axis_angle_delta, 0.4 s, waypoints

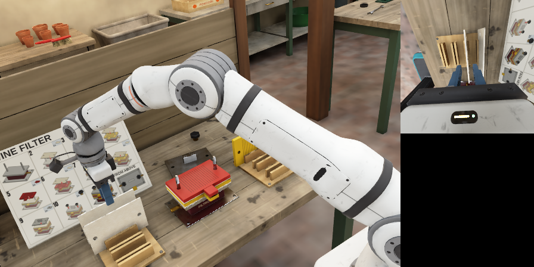R 427 -579 174, 0 0 -100, 8 -100 0, 26. Base. Camera 498 213 771, -37 -78 -52, -86 49 -14

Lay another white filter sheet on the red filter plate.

position: -0.1 0.0 -5.6
base: 0.0 0.0 0.0
